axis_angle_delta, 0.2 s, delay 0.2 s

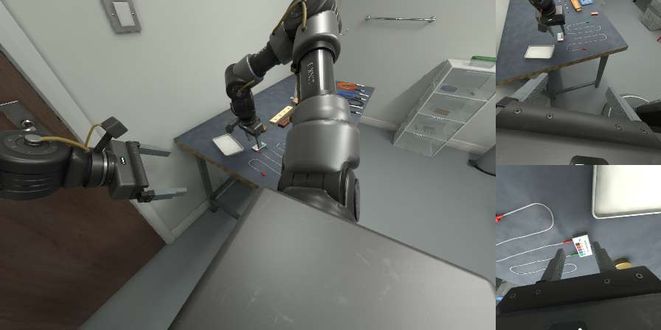R 360 -623 62, -10 -28 -95, 94 -34 0, 52. L 385 -227 213, -23 -75 -61, -83 48 -27, 110. Camera 90 -72 499, 35 -63 -69, -87 -48 0

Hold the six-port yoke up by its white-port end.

right position: 0.3 -0.7 -0.4; rotation: -0.22 0.09 0.97 3.7
left position: -0.7 -1.0 0.2; rotation: -0.53 0.47 0.70 3.8
